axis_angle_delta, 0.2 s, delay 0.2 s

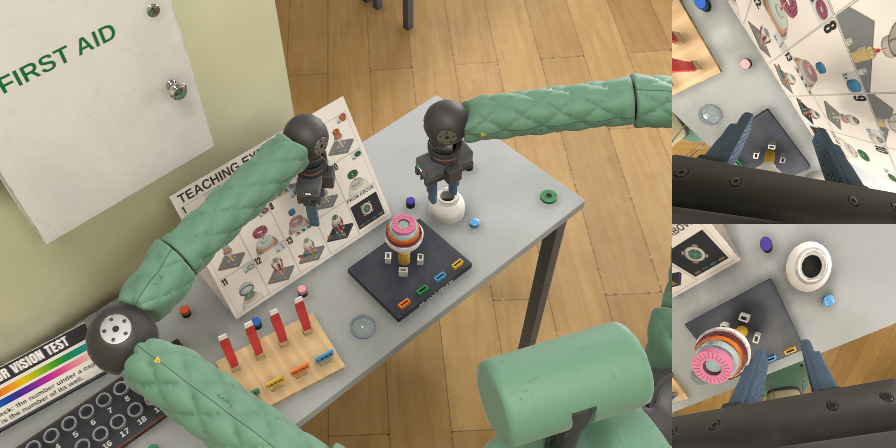R 692 -147 186, 0 1 -100, 6 -100 -1, 39. L 765 114 202, 0 0 -100, 86 -50 0, 71. Base. Camera -231 373 1418, 60 -18 -78, -38 -92 -8

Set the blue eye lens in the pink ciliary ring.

right position: 1.2 -7.6 -4.9; rotation: -0.03 -0.04 1.00 3.6
left position: 0.0 0.0 0.0
base: 0.0 0.0 0.0
